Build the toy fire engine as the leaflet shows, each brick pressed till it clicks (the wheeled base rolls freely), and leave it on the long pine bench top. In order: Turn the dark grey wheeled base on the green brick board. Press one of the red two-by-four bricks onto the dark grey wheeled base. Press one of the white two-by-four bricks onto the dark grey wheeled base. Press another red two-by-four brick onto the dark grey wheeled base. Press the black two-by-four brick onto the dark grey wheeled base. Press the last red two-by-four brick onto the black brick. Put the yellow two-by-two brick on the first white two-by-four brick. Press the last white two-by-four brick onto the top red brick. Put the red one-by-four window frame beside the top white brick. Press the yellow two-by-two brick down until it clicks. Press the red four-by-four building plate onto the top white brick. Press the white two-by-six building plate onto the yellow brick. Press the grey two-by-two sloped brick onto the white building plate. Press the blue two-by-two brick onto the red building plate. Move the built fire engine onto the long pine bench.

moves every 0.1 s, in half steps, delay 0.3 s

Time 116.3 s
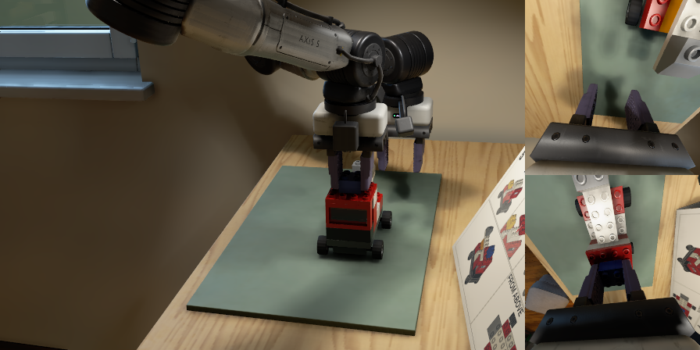C522 R526606491500600500596500472031e469526442 L550618531500600500405500531045e501577597

R500498502
R500502502
R499506502
hold
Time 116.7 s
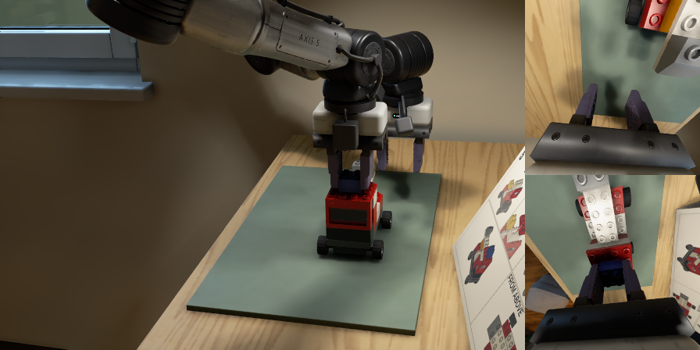C522 R526606491500600500596500472031e469526442 L550618531500600500405500531045e501577597

R500502500
hold
hold
R500506500498500500500
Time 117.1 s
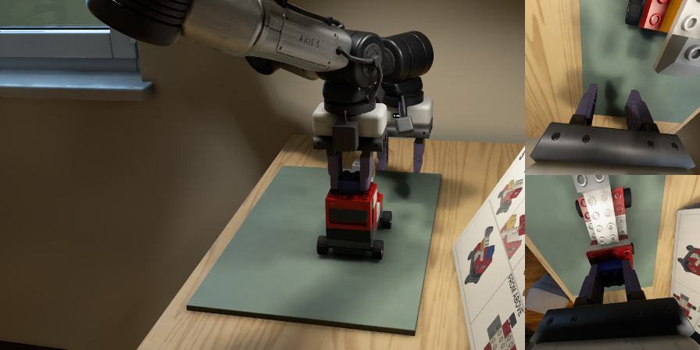C522 R526607491500600500596500472031e469526442 L550618531500600500405500531045e501577597

R500510500
R500514500
R500516498
hold
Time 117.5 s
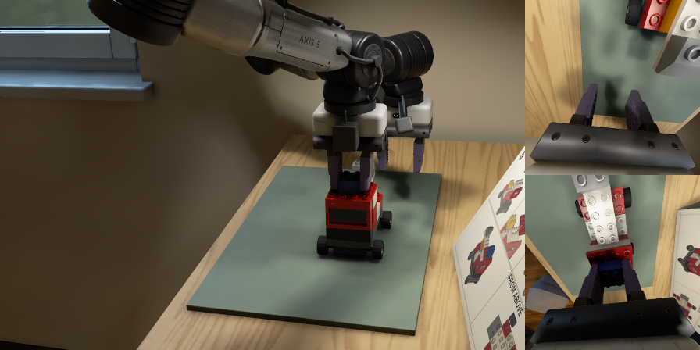C522 R526607491500600500596500472031e470526442 L550618531500600500405500531045e501577597

R500512498
hold
hold
R500506500
